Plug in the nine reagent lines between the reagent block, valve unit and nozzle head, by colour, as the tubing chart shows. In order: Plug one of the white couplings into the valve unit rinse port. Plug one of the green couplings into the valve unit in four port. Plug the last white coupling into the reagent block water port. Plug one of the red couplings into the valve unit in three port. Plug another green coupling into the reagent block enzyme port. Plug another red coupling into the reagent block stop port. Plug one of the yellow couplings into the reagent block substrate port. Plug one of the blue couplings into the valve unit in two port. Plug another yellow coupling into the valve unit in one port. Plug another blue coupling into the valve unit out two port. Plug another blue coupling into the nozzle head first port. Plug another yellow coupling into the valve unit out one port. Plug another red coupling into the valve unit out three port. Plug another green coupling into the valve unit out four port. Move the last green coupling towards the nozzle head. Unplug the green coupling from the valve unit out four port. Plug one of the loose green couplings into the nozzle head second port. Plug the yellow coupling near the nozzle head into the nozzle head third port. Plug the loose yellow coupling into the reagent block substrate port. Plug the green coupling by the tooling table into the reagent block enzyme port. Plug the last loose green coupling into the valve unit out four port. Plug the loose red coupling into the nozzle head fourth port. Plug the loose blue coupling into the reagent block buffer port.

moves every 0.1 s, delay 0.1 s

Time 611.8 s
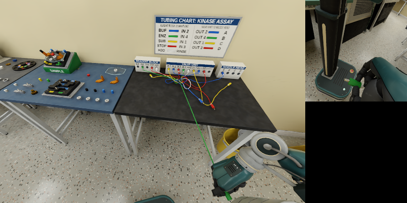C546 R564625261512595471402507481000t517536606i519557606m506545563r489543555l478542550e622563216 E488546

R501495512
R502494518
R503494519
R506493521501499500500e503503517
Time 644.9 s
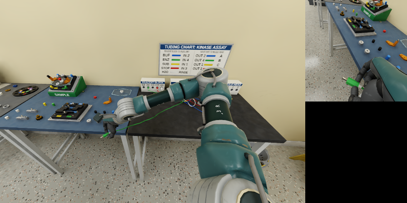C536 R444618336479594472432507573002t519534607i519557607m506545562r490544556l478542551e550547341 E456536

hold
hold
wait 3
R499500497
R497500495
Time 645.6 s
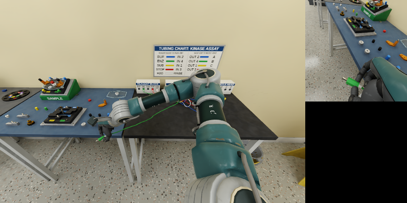C536 R442618335480594471431507572002t519534607i519557607m506545562r490544556l478542551e548547341 E455536

R496500494
R495499494
R495499494
R496499495
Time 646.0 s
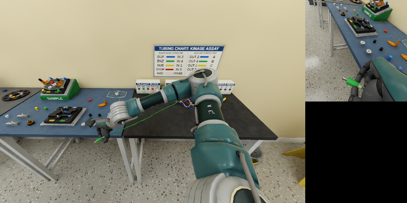C536 R440618334480594471431507572002t519534607i519557607m506545562r490544556l478542551e546547342 E455536

R496500495
R496500494
R495500494
R495499494
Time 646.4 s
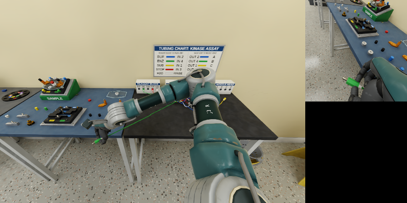C536 R439618332480594471431507572002t519534607i519557607m506545562r490544556l478542551e544547342 E455536

R495499494t501512493i502490495m500500501l501500500
R496500494t501515491i502488493
R496500494t502516490i503486492
R495500493t503518490i501484490
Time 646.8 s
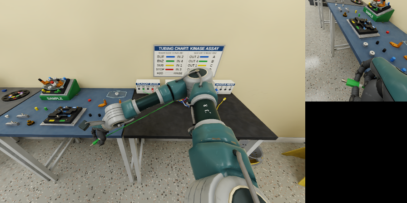C536 R437618331480594471431507572000t516536606i524556607m506545563r490544556l478542551e542547342 E455536

R494499492t505519489i499483489
R495499493t506520488i503482488
R495499493
R494500492
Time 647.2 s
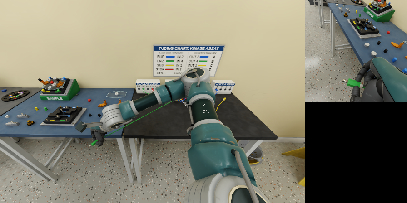C536 R435618329480594471431507572000t516536606i519557607m506545563r490544556l478542551e540547342 E455536

R494499492
R494499492
R493499491501499500500
R500499499500500500500
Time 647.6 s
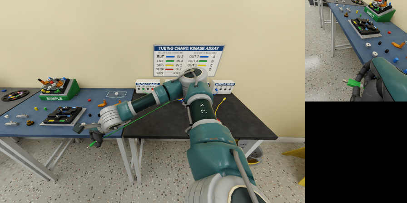C536 R434619327480594472431507572000t516536606i519557607m506545563r490544556l478542551e537547342 E455536

R502498500500500500500
hold
hold
hold
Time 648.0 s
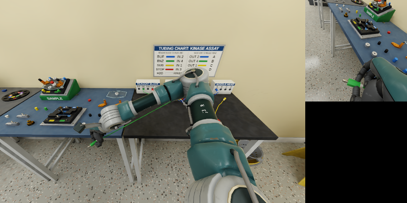C536 R435618329479594472431507572000t516536606i519557607m506545563r490544556l478542551e539547343 E455536

hold
R498499496501499500500
Re503511501
Re507523502
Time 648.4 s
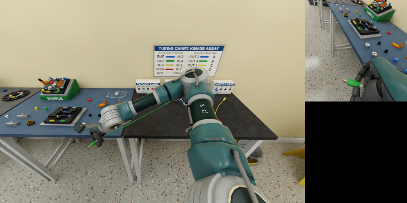C536 R435618329480594472431506572000t516536606i519557607m506545563r490544556l478542551e539549343 E455536

Re507526501
Re507526501
Re507526499
Re506525499
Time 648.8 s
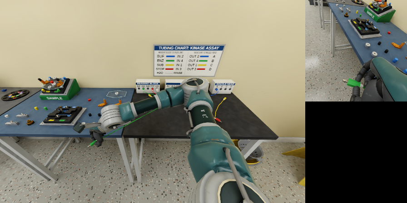C536 R435619329480594472431507572000t516536606i519557607m506545563r490544556l478542551e542559343 E455536

R498499496e504530498
Re504526498
R498499496500499501500e504523497
Re503525496
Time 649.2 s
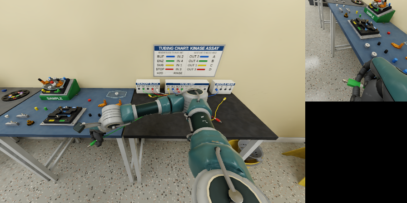C536 R435618329480594472431507572000t516536606i519557607m506545563r490544556l478542551e543570342 E455536

R498499496e501522496
R498499496e499514497
hold
Rt507520488
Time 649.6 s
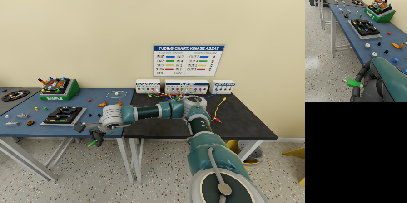C536 R435618329479594471430507572000t516536606i519557607m506545563r490544556l478542551e543576341 E455536

hold
hold
hold
R497500495
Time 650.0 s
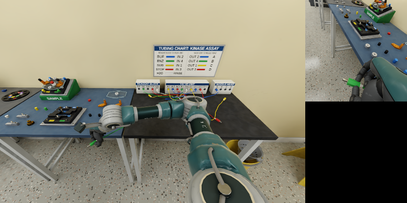C536 R435618329479594472430506572000t517536606i519557607m506545563r490544556l478542551e543576341 E455536

R496500494
R495500492
R495499492
R494499491
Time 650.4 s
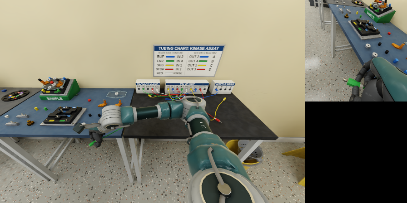C536 R434618328479594472431507572000t517536606i519557607m506545563r490544556l478542551e542576341 E455536

R493499491
R500499498500500500500
hold
hold
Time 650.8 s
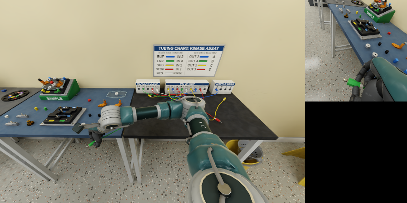C536 R434618328479593471431507572000t517536606i519557607m506545563r490544556l478542551e543576341 E455536

hold
hold
hold
hold
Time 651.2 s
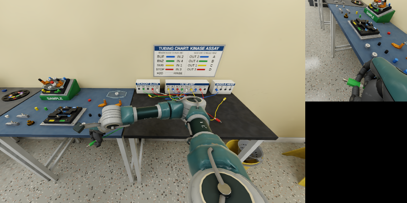C536 R434618328479594471431507572000t517536606i519557607m506545563r490544556l478542551e543576341 E455536

Rt506520489
hold
hold
hold
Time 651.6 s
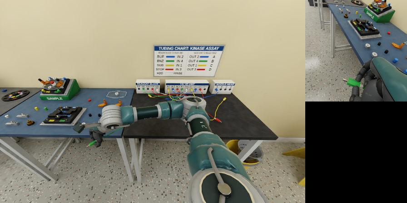C536 R434618328479594471431507572000t517536606i519557607m506545563r490544556l478542551e543576341 E455536

R505495498500498501500
R511490501499498502500
R515488503498499503500
R516486505497499503500
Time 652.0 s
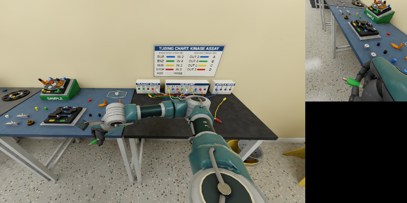C536 R438615330477592470430506571001t519535606i519557607m506545563r490544556l478542551e549574340 E455536

R519480504496498504500
R521472502495497505500t503516492i503486491r500500499
R522464499495497505500t502511495i502489494m500500499l500501499
R522458497494497505500t502508497i502492496
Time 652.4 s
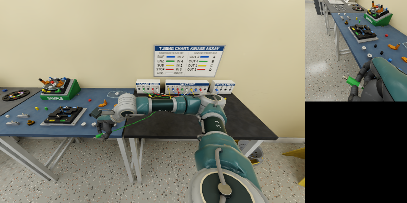C536 R447604331472588463427506568001t520535607i519557607m506545562r490544555l478542551e561569337 E455536

R522455495494497505500t502510496i502491495
R522455495494497505500t501513493i502489493
R522455495493497505500t501515492i502487492m500500501l501499501
R522455496493496505500t502517490i503486490
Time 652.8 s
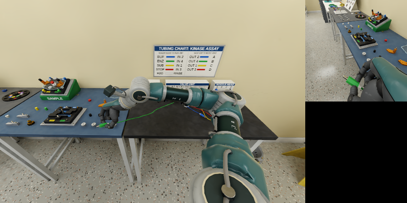C536 R456584329467582453424506565001t520535607i519557607m506545562r490544555l478542550e571563333 E455536

R523457498493496505500t502519489i504484489r500500501
R523459500493497505500t502521487i504483488
R523460503493497505500
R524461504494497504500t502520488
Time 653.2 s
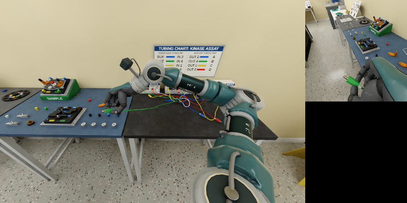C536 R466566329463574444420506560001t520535607i519557606m506545563r490543556l478542551e579559328 E455536

R524462505494497504500
R524462505494497505500
R523462505493497505500
R522463505494497504500t501516491i503486491r500500499
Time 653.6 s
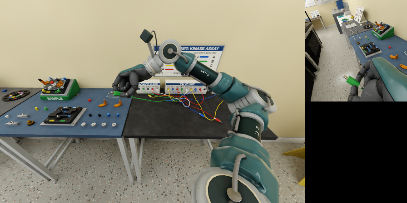C536 R476550332461566436418505556001t520535607i519557606m506545563r490543556l478542551e583557325 E455536

R519469504495497503500t500511494i502489494m500500499l500501499
R514477502496498502500t501514493i503488493
R508487500t501516491i503486491
Rt502519489i504484489l500500501
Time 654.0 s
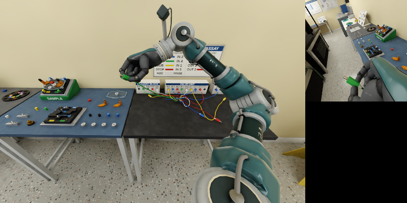C536 R482539333460561431416506554001t520535607i519557606m506545562r490543555l478542550e583557324 E455536

Rt502520487i504483488m500500501
hold
Rt502520488
R499498497
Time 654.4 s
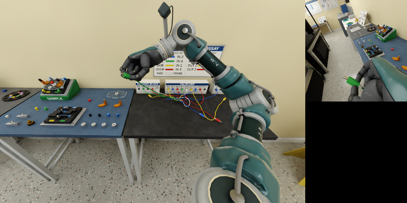C536 R482539333460561431416506554001t520535606i519557606m506545563r490543555l478542551e583557325 E455536

R498497496
R497496495
R497496494
R497495493
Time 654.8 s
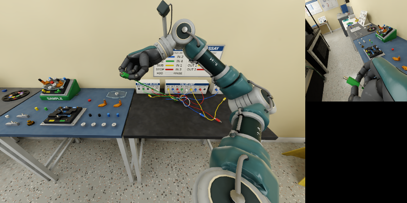C536 R481538332460561431416506554001t519535606i519557606m506545563r490543555l478542551e582557325 E455536

R497495493
R497496494499500500500
R497496494
R497496494
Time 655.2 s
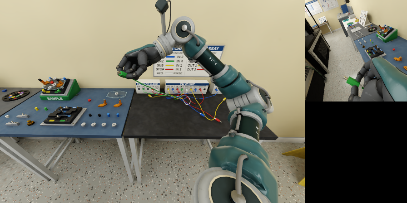C536 R480537330460560431416506554001t519535606i519557606m506545563r490543555l478542551e581557326 E455536

R497496494
R497496494
R497496494
R497495494
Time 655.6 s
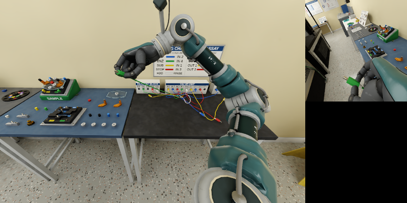C536 R479535329460560431416506554001t519535606i519557606m506545563r490543555l478542551e580557327 E455536

R497495494
R497496494
R497496493
R497495493
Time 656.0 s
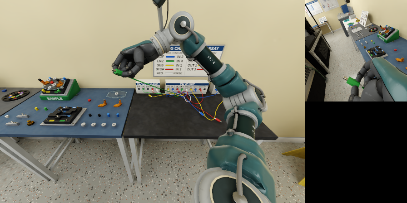C536 R478534327460560431416506554001t519535606i519557606m506545563r490543555l478542551e578557328 E455536

R497495493
R497496493
R496495493
R496495492e500498499
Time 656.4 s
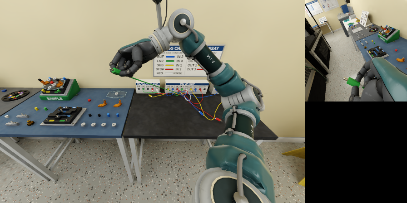C536 R477532326460560431416507554000t518535606i519557606m506545563r490543555l478542551e577557329 E455536

R496495492e501497499
R497495492
R496495492
R496495491
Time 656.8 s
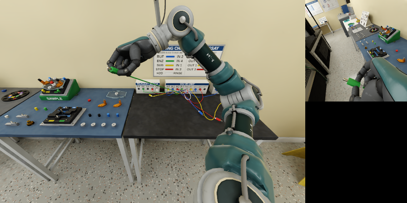C536 R476531324460560431416507554000t517536606i519557606m506545563r490543555l478542551e576556329 E455536

R496494491
R496494490
R500499497
hold
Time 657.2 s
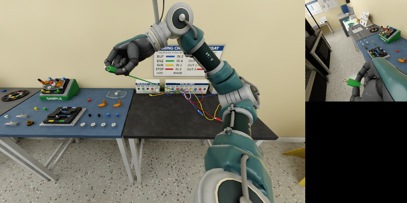C536 R476531323460560431416507554000t516536606i519557606m506545563r490543555l478542551e575555329 E455536

hold
hold
hold
hold
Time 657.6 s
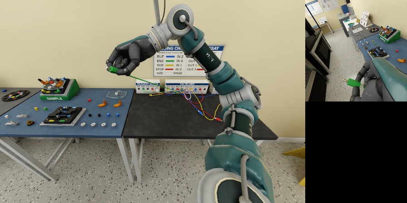C536 R476531324460560431416507554000t516536606i519557606m506545563r490543555l478542551e576556329 E455536

hold
hold
hold
hold
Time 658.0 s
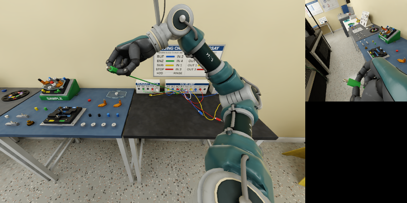C536 R476531324460560431416507554000t516536606i519557606m506545563r490543555l478542551e576556329 E455536

hold
hold
hold
hold
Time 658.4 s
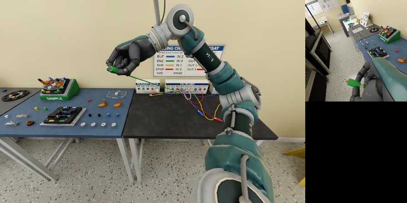C536 R476531324460560431416507554000t516536606i519557606m506545563r490543555l478542551e576556329 E455536

hold
hold
hold
hold
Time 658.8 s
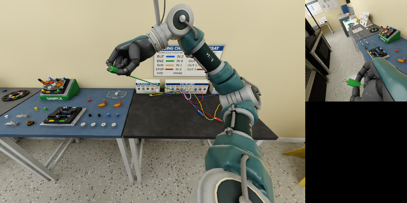C536 R476531324460560431416507554000t516536606i519557606m506545563r490543555l478542551e576556329 E455536

R499500495
R500508497501500500500
R502517500502500499500
R504522503503500498500
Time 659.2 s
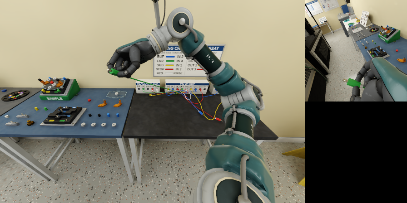C536 R477535325460561431416506554000t517536606i519557606m506545563r490543555l478542551e578556328 E455536

R505524505503500498500t506520488i504483490
R505525506503500498500
R505525506503500499500
R505525506503500499500
